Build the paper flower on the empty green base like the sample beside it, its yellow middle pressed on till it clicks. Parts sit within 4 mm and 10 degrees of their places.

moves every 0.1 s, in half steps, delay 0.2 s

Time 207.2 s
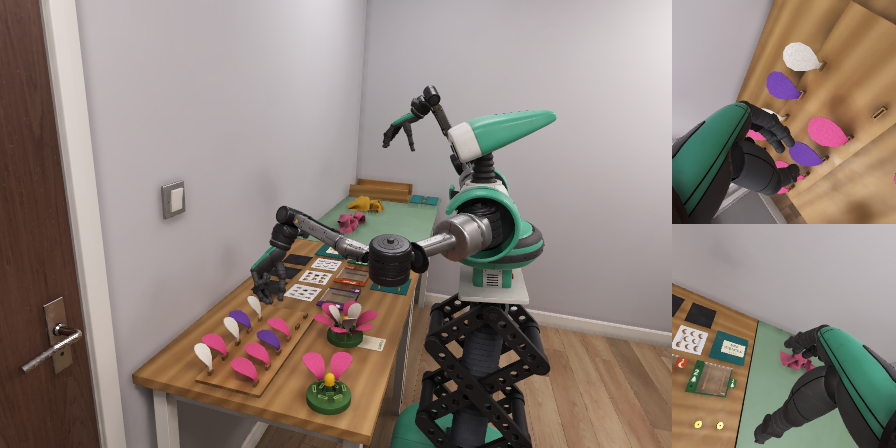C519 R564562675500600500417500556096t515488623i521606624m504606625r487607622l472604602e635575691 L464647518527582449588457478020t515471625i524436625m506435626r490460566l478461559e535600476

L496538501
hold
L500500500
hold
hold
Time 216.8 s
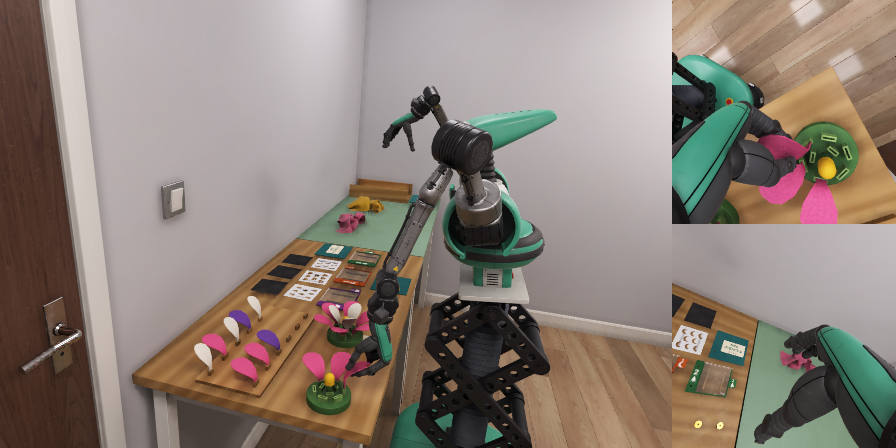C519 R564562675500600500417500556096t515488623i521606624m504606625r487607622l472604602e636575691 L517663465431571508430430515000t515461624i523448624m507447626r490457556l478459551e567535474

L499500504506500501500
L500500498514500500500
L502502488524500502500
L503508482530500503500
L503514482532500503500
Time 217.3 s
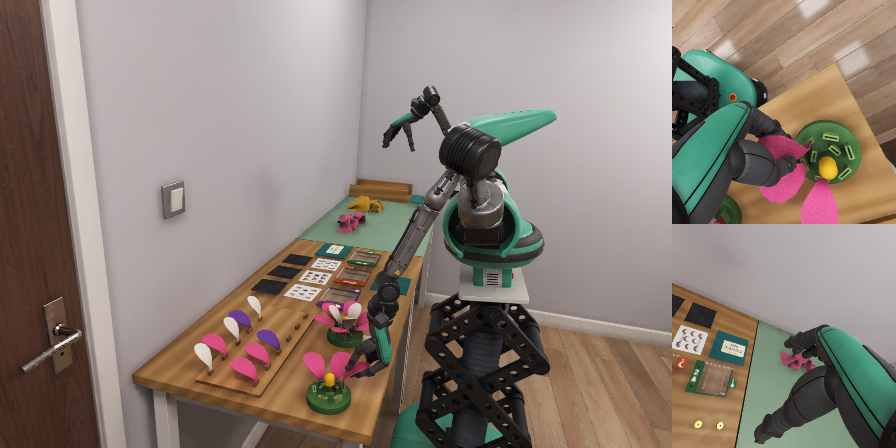C519 R564562676500600499417501556096t515488623i521606624m504606625r487607622l472604602e636575691 L517664465430571513430429510000t515461624i523448624m507447626r490457556l478459551e570537470

L502512490520500501500
hold
L500500502500500500500
L500498502500500500500
L500498500
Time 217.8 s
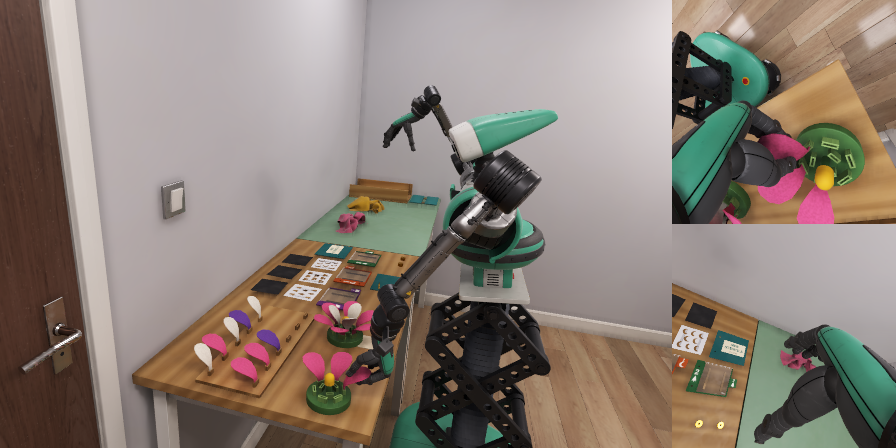C519 R565562675500600500417500556096t515488623i521606624m504606625r487607622l472604602e636575691 L518666463429566525432427498000t515461624i523448624m507448626r490457556l478459551e584548454

hold
hold
hold
Lt500496499i500502500m500502499
Lt499500500i500501500m500501500
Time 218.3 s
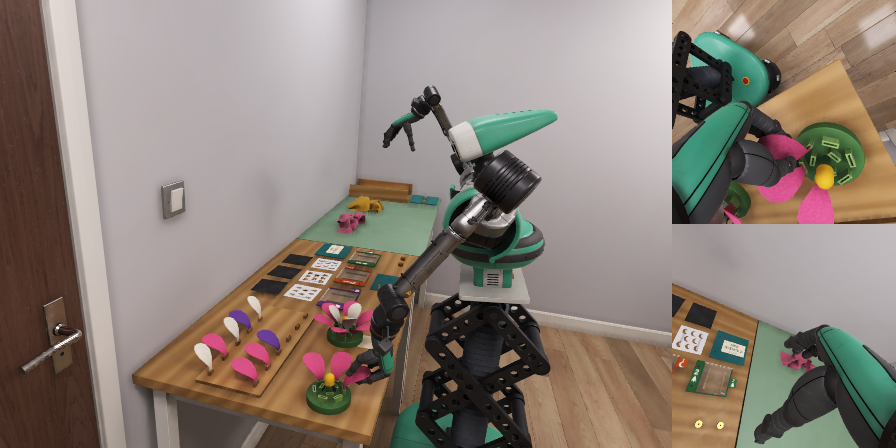C519 R564562675500600500417500556096t515488623i521606624m504606625r487607622l472604602e636575691 L517666463429566526432427498000t515461624i523448624m507448626r490457556l478459551e584548454

Lt500501500i500499500m500499500
Lt500502500i500498500m500498500
Lt500502500i500497500m500497500
Lt500503500i500497500m500497500
Lt500508500i500491500m500490500r500502504l500500502
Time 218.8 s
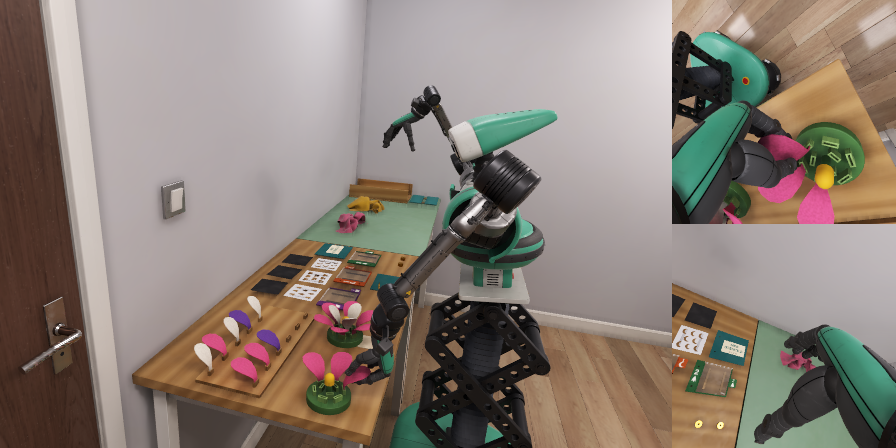C519 R564562675500600500417500556096t515488623i521606624m504606625r487607622l472604602e636575691 L517666463429566526432427498001t515463625i523446625m507446626r490457556l478459551e584548454

Ll500501503
Lr500502507l501502506
Li500497501
Lr500501504l500500503
Lr500500502l500500502
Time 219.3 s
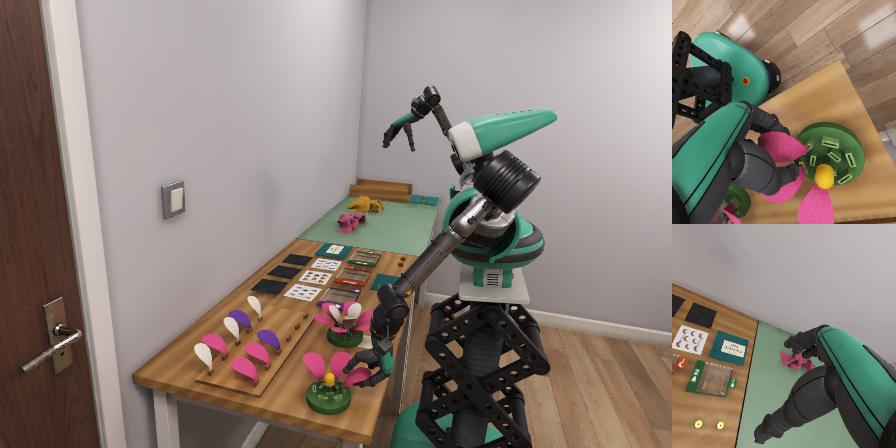C519 R564562675500600500417500556096t515488623i521606624m504606625r487607622l472604602e636575691 L517666463429566526432427498019t515471625i523437625m507436626r490459561l479460556e584548454

L506498499504498501500r500500502l500500502
L516496499511494504500r500500502
L527496498519490507500
L533496497523488508500
L543490499519490497500
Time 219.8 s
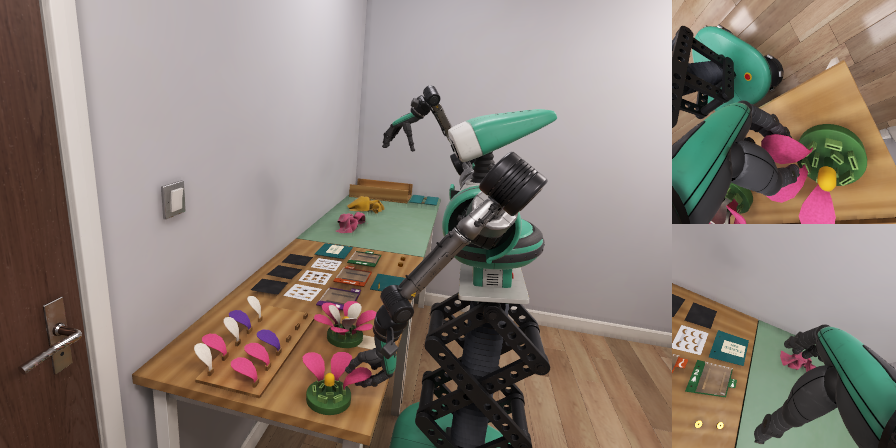C519 R564562675500600500417501556096t515488623i521606624m504606625r487607622l472604602e636575691 L519665463427563527433426492020t515471625i523436626m507436626r490460565l479460559e587549453

L558482504512494476500
L554464505506498466500
L530438505502500476500e524464526
L508420503500502488500e538470525
L500416500501502492500e547480520
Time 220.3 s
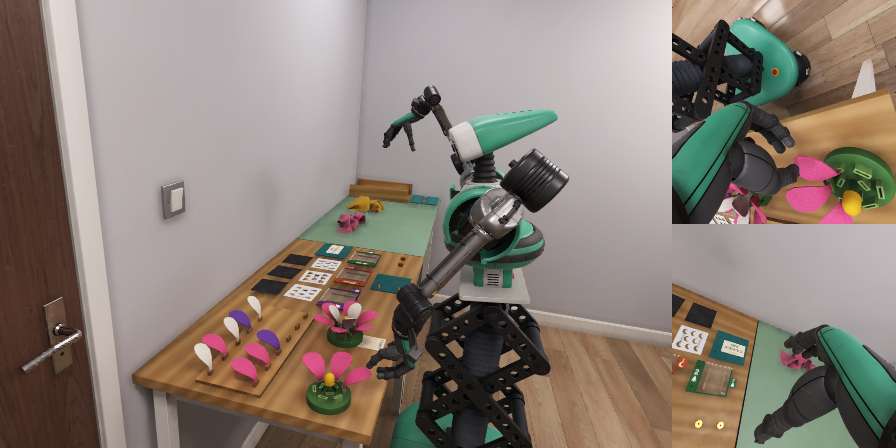C519 R564562675500600500417500556096t515488623i521606624m504606625r487607622l472604602e636575691 L532660464434568530425437479020t515471625i523436626m507436626r490460566l479460559e597547454

L500426498501500494500e547492512
L498442500501500496500e544504503
L498462500e529508499
L498484500e512506498
Le504502499
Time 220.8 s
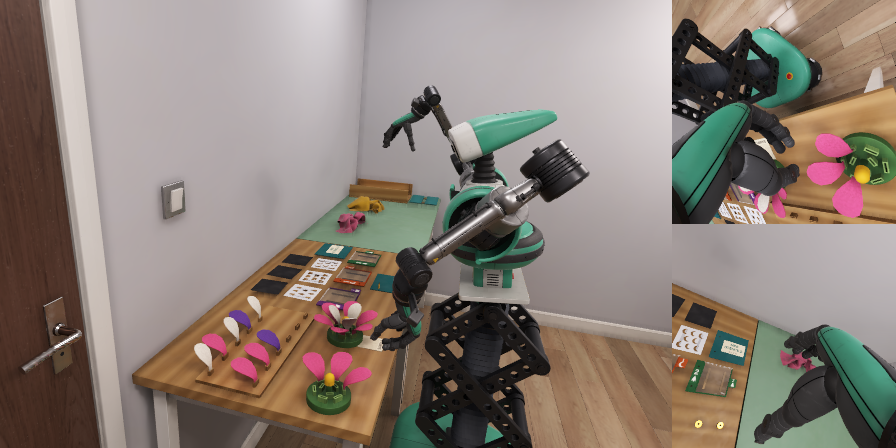C519 R565562675500600500417500556096t515488623i521606624m504606625r487607622l472604602e635575691 L532642464438572531422441479020t515471625i523436626m507436626r490460566l479460559e608543458

hold
hold
R500502500 L500498500
R498508500e500508500 L500496500e503504505
R498518502e498518502 Le507510509
R498526502e496526501 Le509518516
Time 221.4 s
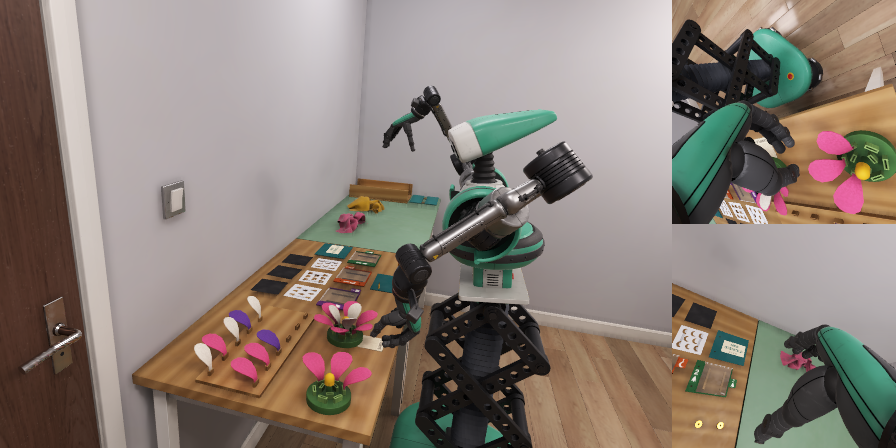C519 R564563675500600500417500556096t515488623i521606624m504606625r487607622l472604602e635575691 L532641464438572531422441479020t515471625i523436626m507436626r490460566l479460559e610543458

R500532502e498530502 Le513522520
R500534500e498534502 Le522540512
R500532500e498532502 Le535560500
R502528498e498530502 L500500498500500500500e536570490
R504522499e498524502 Le528562491
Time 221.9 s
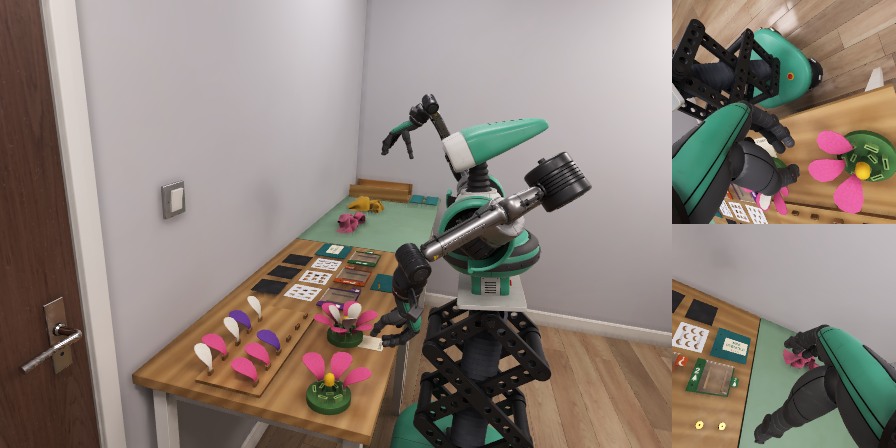C519 R564570676500600500417501556096t515488623i521606624m504606625r487607622l472604602e635582692 L532641464438572531422441479020t515471625i523436626m507436626r490460566l479460559e612549461

R502516498e500518500 Le517546493
R502508498 L500500500
hold
R502498500
hold
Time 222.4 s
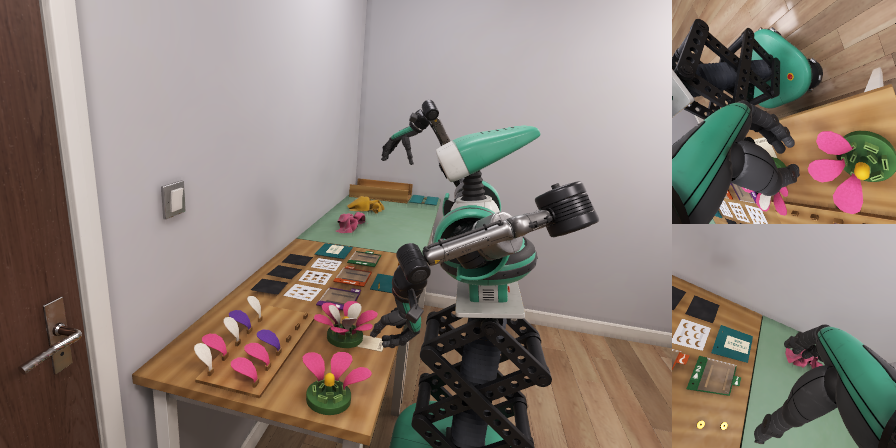C519 R564575675500600500417500556096t515488623i521606624m504606625r487607622l472604602e635587692 L532641464438572531422441479020t515471625i523436626m507436626r490460566l479460559e619562460

hold
L496500501498502500500t500499500
L483500503494518499500t500502500i501498500m500498500
L466498506490538500500
L452498510488556500500
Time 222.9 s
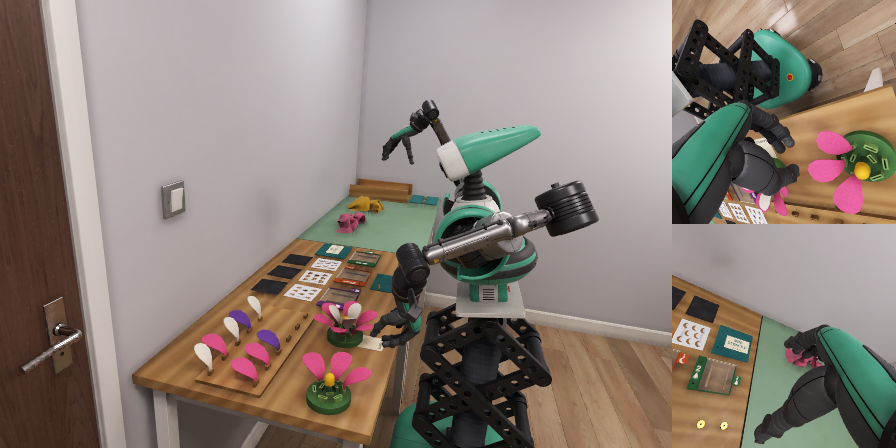C519 R565575675500600500417500556096t515488623i521606624m504606625r487607622l472604602e635587692 L532641464438572531421441481020t515471625i523436626m507436626r490460566l479460559e618562460

L441498512486566502500
L435500515483572505500
L435498515482574509500e427532473
L436498518484574509500
L436498518486574512500
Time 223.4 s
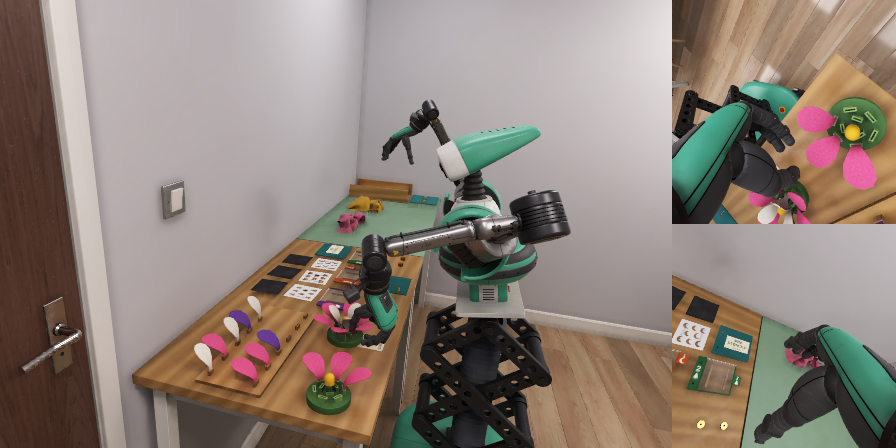C519 R564575675500600500417500556096t515488623i521606624m504606625r487607622l472604602e635587692 L519641468459577550426441532024t515473625i524434626m507434626r490460566l479460559e603565453

L434498517487574514500
L434498517489572516500
L436500518491572519500
L436500520493574519500
L436500520497574518500
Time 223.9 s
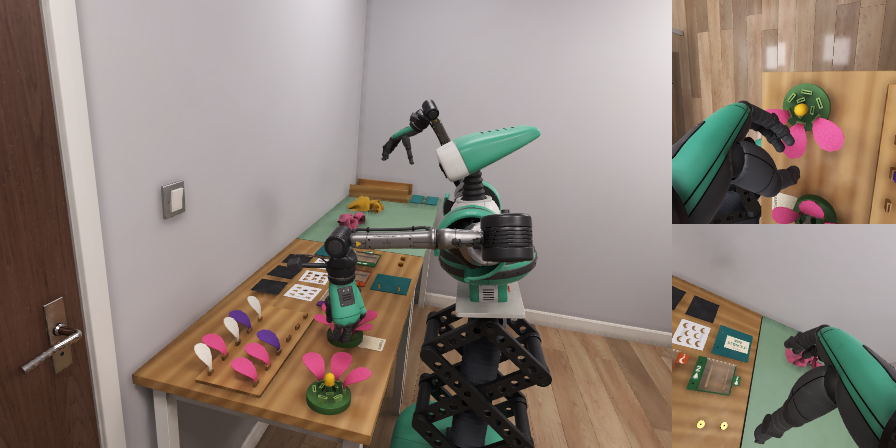C519 R564575675500600500417500556096t515488623i521606624m504606625r487607622l472604602e635587692 L503640472487580558470441575024t515473625i524434626m507434626r490460566l479460559e586575448

L436502520497572516500
L442502519497564508500
L451502516494554499500
L455504513493548493500e410650527
L449508516490554490500e395644555
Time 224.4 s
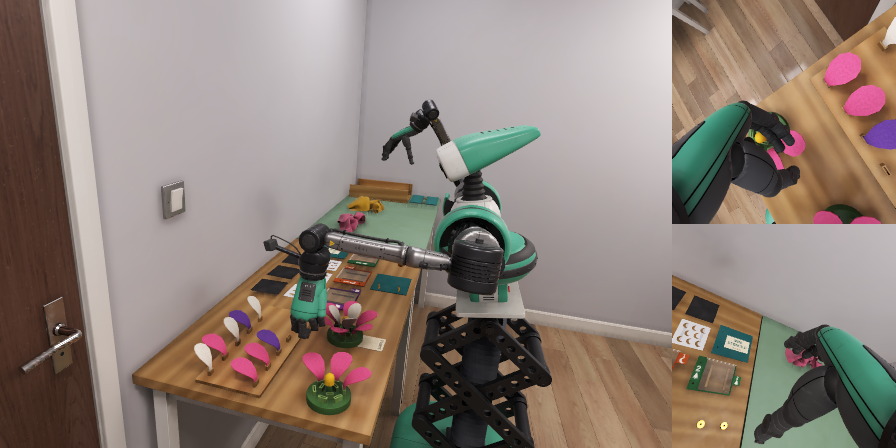C519 R565575675500600500417500556096t515488623i521606624m504606625r487607622l472604602e635587692 L488640476515582555526443578024t515473625i524434626m507434626r490460566l479460559e572589446

L439506526486566487500e392590575
L434504531482574489500e404530573
L434502531479574492500e422492564
L436504530478574496500e435486558
L439504526480574499500
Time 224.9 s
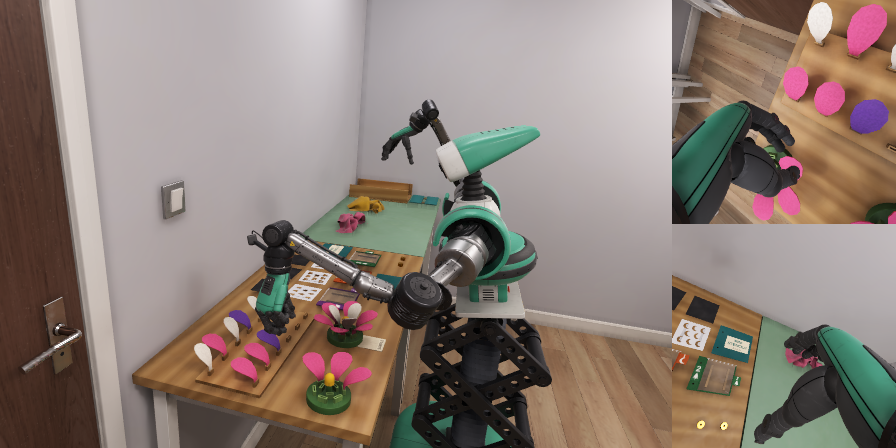C519 R564575675500600500417500556096t515488623i521606624m504606625r487607622l472604602e635587692 L475642480547584528559447560024t515473625i524434626m507434626r490460566l479460559e548615459

L441508526480574501500
L441508526479574505500
L445508525478576508500
L450510522480574509500
L456522519484564509500
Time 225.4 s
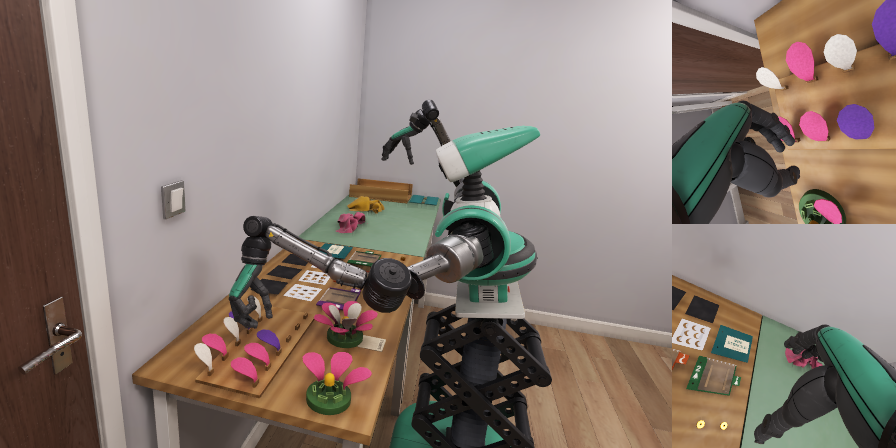C519 R564575675500600500417500556096t515488623i521606624m504606625r487607622l472604602e635587692 L460644485550584479586454520024t515473625i524434626m507434626r490460566l479460559e534614473

L463538516490548509500
L476550508495528507500
L489550502
L498534500500502502500
L502514500
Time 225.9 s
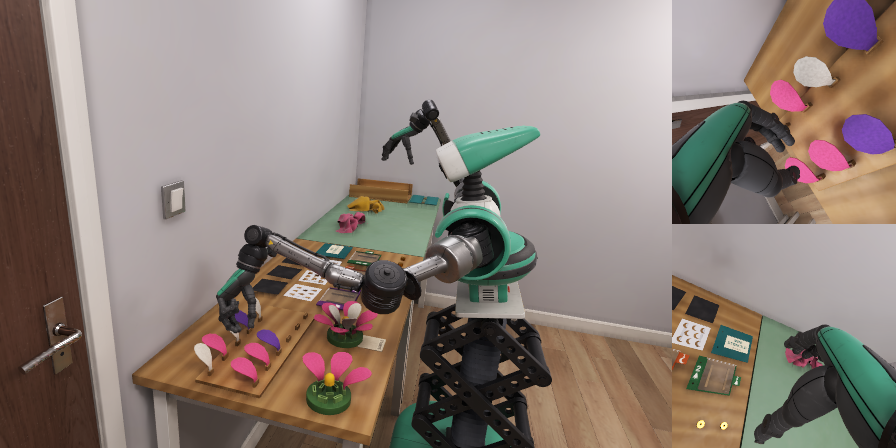C519 R564575675500600500417500556096t515488623i521606624m504606625r487607622l472604602e635587692 L450653488530583452590460486024t515473625i524434626m507434626r490460566l479460559e533616476

hold
hold
hold
Le499508504
L500498500e498524514
Le498538522
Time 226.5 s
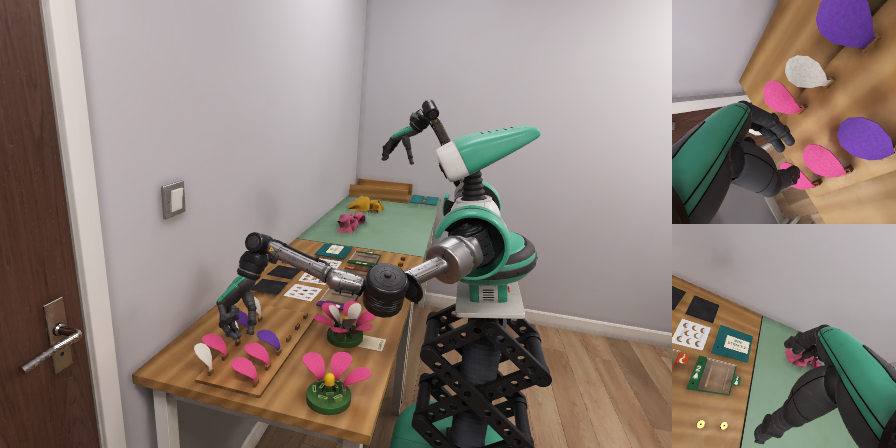C519 R564575675500600499417500556096t515488623i521606624m504606625r487607622l472604602e635587692 L450656488529583452591460486024t515473625i524434626m507434626r490460566l479460559e534618475

Le498542526
Le497542528
Le497542532
Le498540536
L500498500e497538542
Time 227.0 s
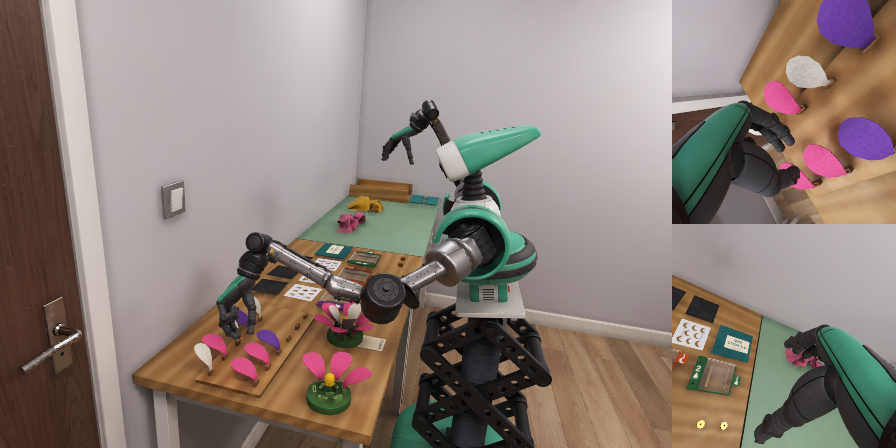C519 R564575675500600499417501556096t515488623i521606624m504606625r487607622l472604602e635587692 L450656488529583453591460486024t515473625i524434626m507434626r490460566l479460559e533626480

L500498500e497534544
Le496532548
Le498528550
Le498520538
hold
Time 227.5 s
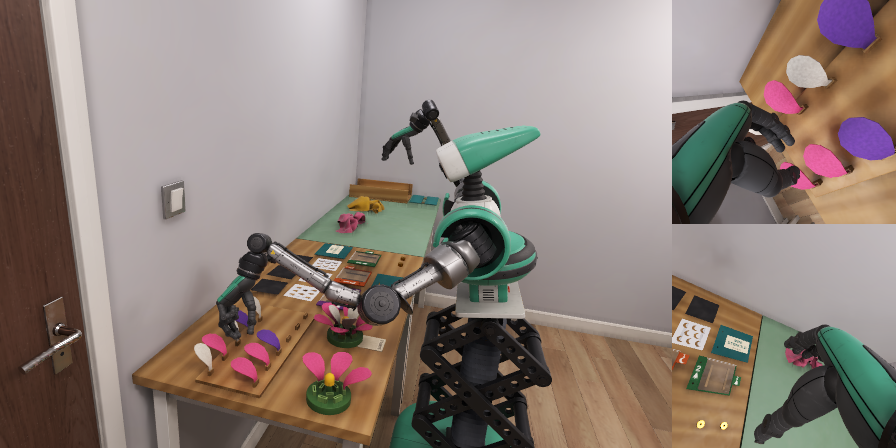C519 R564575675500600500417500556096t515488623i521606624m504606625r487607622l472604602e635587692 L450656488529583453591460486024t515473625i524434626m507434626r490460566l479460559e532636490

hold
hold
hold
L502536500497500491500
L502568500495502483500
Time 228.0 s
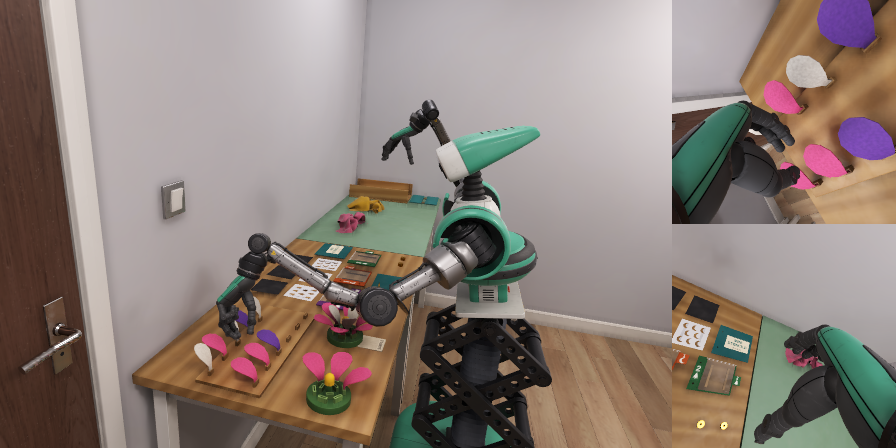C519 R564575675500600500417500556096t515488623i521606624m504606625r487607622l472604602e635587692 L450656488529583452591460486024t515473625i524434626m507434626r490460566l479460559e532638495

L509564497491502472500
L515532494487500467500
L519516493488500465500
L521512493491500470500
L532510491492500476500
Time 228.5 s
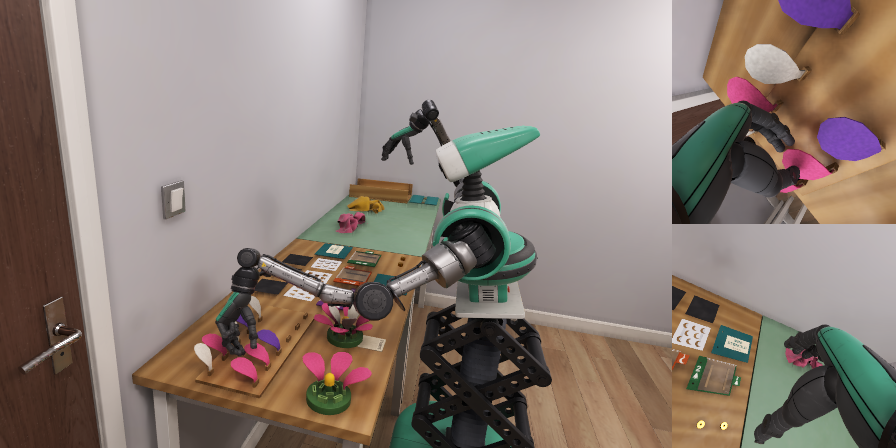C519 R564575675500600500417500556096t515488623i521606624m504606625r487607622l472604602e635587692 L452667487545571447580441489024t515473625i524434626m507434626r490460566l479460559e530636498

L543508487493500481500
L534506490496500487500
L515502494
hold
hold
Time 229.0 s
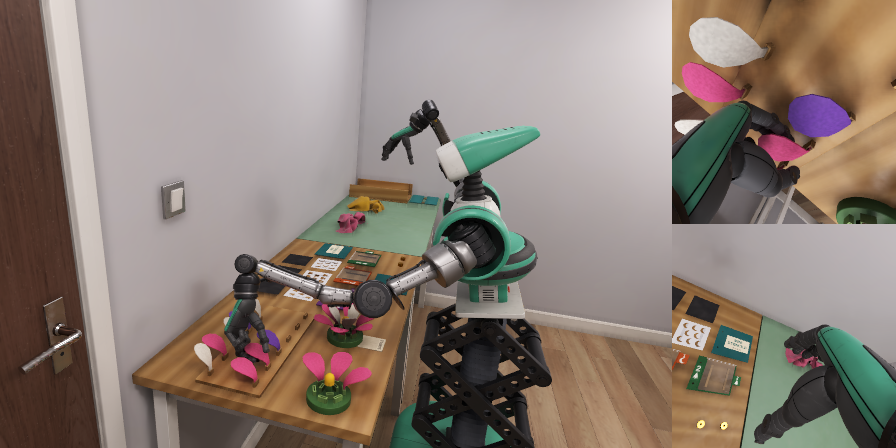C519 R564575675500600500417500556096t515488623i521606624m504606625r487607622l472604602e635587692 L461668485557559443569428493024t515473625i524434626m507434626r490460566l479460559e529636499

Lt500496500i500504500m500504500
Lt500494500i500507500m500506500
Lt500494500m500506500
Lt500495500i499507500m500507500
Lt500495500i499507500m500507500
Lt500495499i500507499m500507499
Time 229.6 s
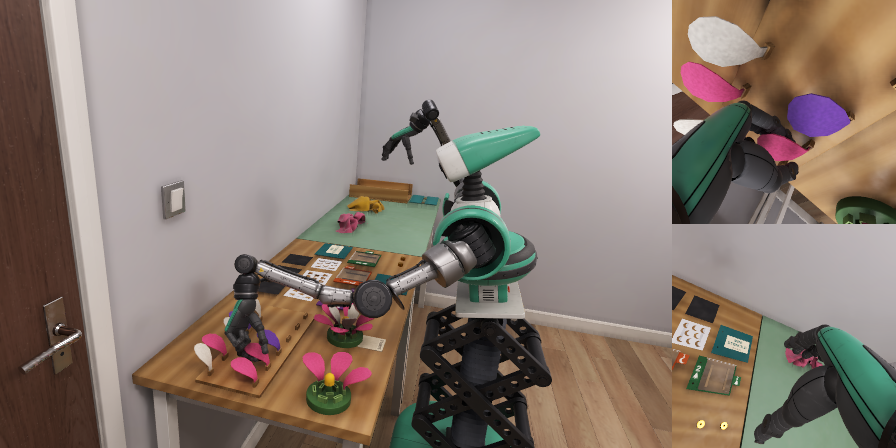C519 R564575675500600500417500556096t515488623i521606624m504606625r487607622l472604602e635587692 L461668485557559443568427493012t515467625i524440626m507440626r490460566l479460559e529636499

Lt500495500i500507499m499507499
Lt500495500
Lt501500500i500501500m500501500
Lt501495498i499501499m500502498r500500499
L500498500t501491496i499503498m500504497r500500497l500500497
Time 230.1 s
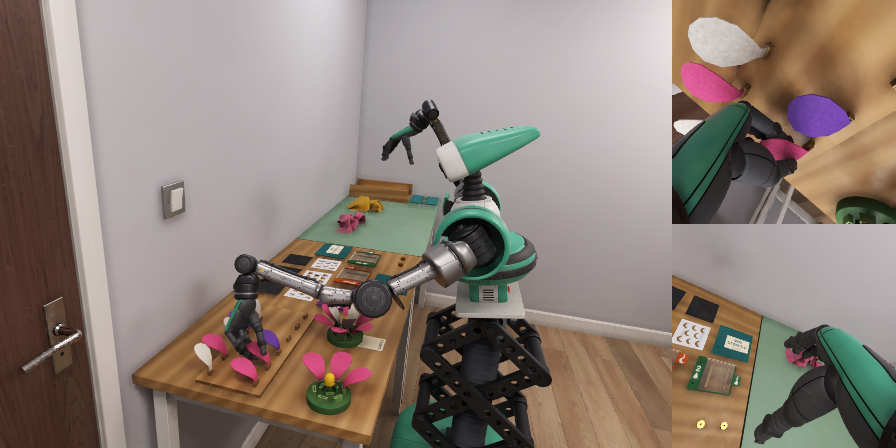C519 R564575675500600499417500556096t515488623i521606624m504606625r487607622l472604602e635587692 L461668485557559443568427493000t515463625i524449626m506448626r490460566l479460559e529636499

L500484500l501500497
L502468498i499504499m499505498r500500497
L502448498r500500497l501499498
L498434502500500502500l500500498e489466482
L495438503499502504500r500500497l500500498e490442452
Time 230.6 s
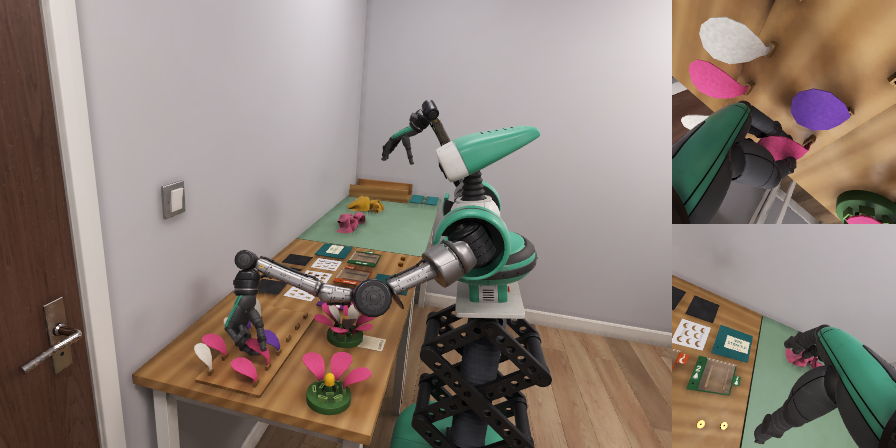C519 R564575675500600499417501556096t515488623i521606624m504606625r487607622l472604602e635587692 L461664485557559443568427493000t515461624i524448625m506448625r490460562l479460556e529635498

L505458497500500500500r500500497l500500498e497436437
L512472492e500452451
L509472493m500503499r500499498l500499498e499466471
L505466497e498466477
L503466496e497462479
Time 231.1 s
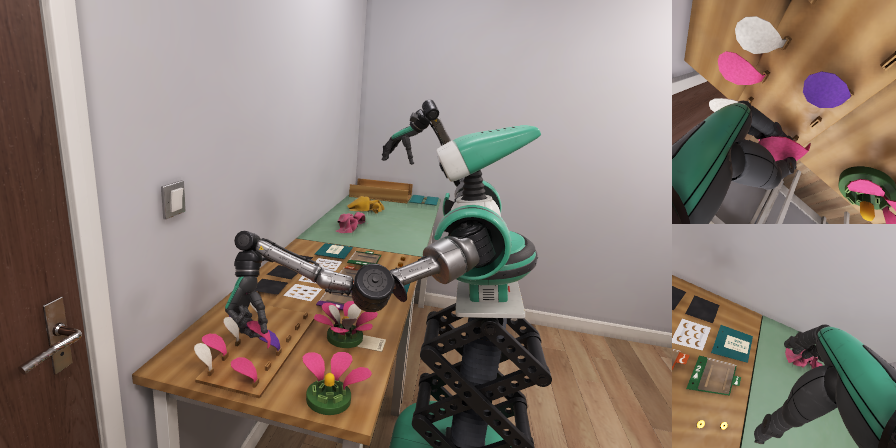C519 R565575675500600500417500556096t515488623i521606624m504606625r487607622l472604602e635587692 L462652485556559443569428493000t515462624i523449625m506449625r491460558l479460553e528623489

L510468490502484498500t500492498r499499499l500499499e500454478
L522474477506456499500e503442472
L535482463510434502500e513440458
L544490455510426504500m500504498r500499499e525450445
L553496452510424504500e533464439
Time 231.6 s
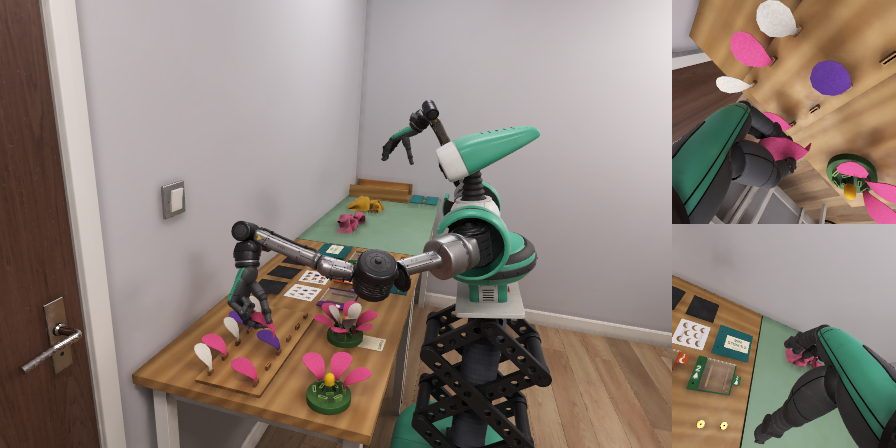C519 R564575675500600499417501556096t515488623i521606624m504606625r487607622l472604602e635587692 L465645482566561456569428504000t515462624i523449625m506448625r490459557l478458551e528612482

L555500452511424504500e544478434
L557500453511424504500e552488432
L557500453509424506500e565498430
L559498453507424507500e571500429
L561498453507424507500
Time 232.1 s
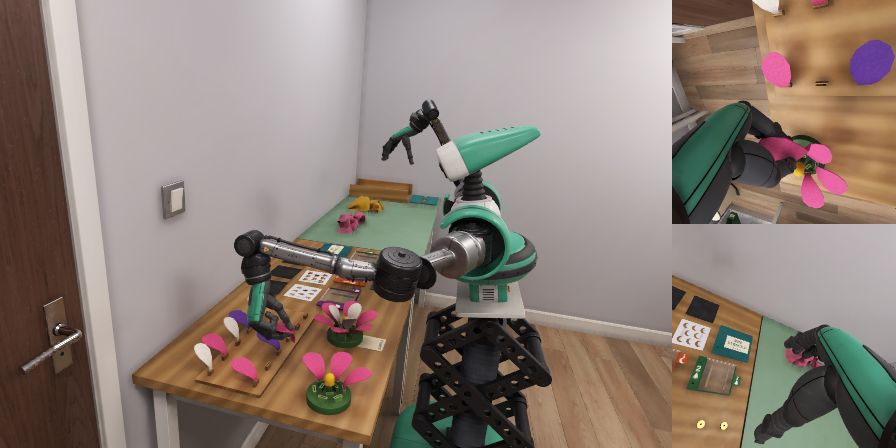C519 R564575675500600499417500556096t515488623i521606624m504606625r487607622l472604602e635587692 L479644472575565512556428541000t515462624i523449625m506449625r490458556l478458551e538604467

L563500454507424507500
L563498454505426509500
L563498454503426509500
L564498456502424511500
L566500458502424511500
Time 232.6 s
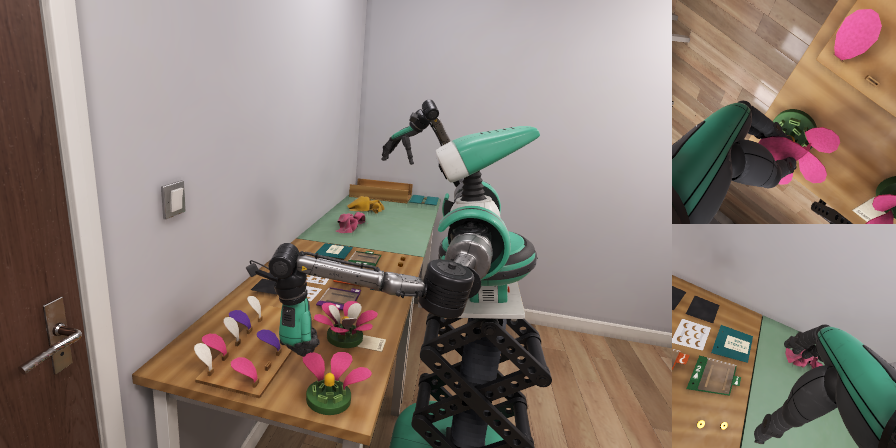C519 R564575675500600499417501556096t515488623i521606624m504606625r487607622l472604602e635587692 L494644462546568558525428565000t515462624i523449625m506449625r490458556l478458551e560603449

L566500460500426510500
L561504464498426510500
L554510471499426508500e606492496
L544526477499440508500
L532552481499466504500
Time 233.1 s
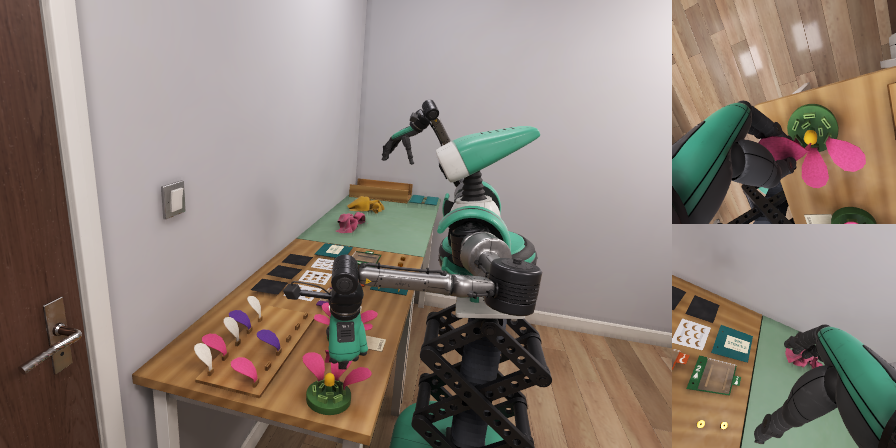C519 R565575675500600499417501556096t515488623i521606624m504606625r487607622l472604602e635587692 L508645453494570572485428568000t515462624i523449625m506449625r490458556l478458551e590597442

L521568485498488500500
L507566493
L502548498500500500500
L500524500
hold
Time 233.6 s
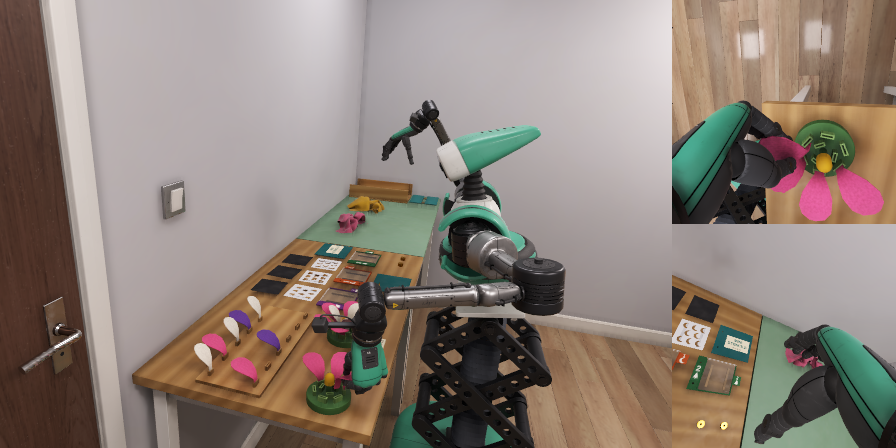C519 R564575675500600499417501556096t515488623i521606624m504606625r487607622l472604602e635587692 L513659450477570568472428564000t515462624i523449625m506449625r490458556l478458551e603596443

hold
hold
L503510505496502501500
L507518509491502505500
L507516507
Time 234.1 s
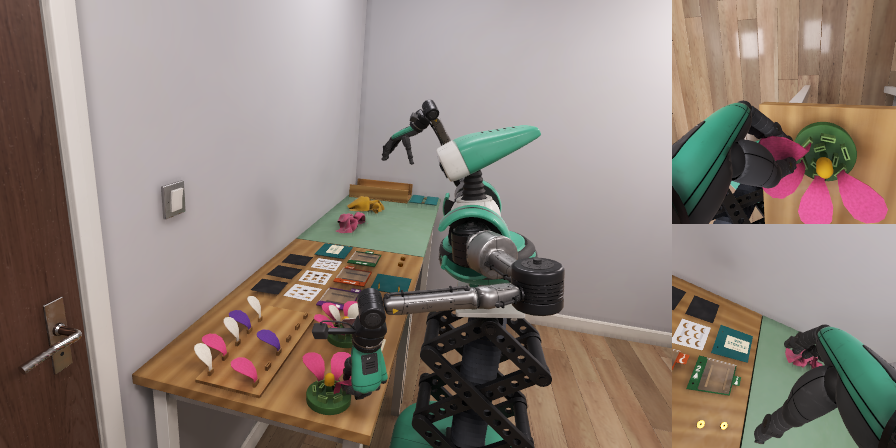C519 R564575675500600500417500556096t515488623i521606624m504606625r487607622l472604602e635587692 L514661450476569568473428564000t515462624i523449625m506449625r490458556l478458551e603597443

L503510505
L500506502
L500504502
L502502502500500498500
L504502501503500494500
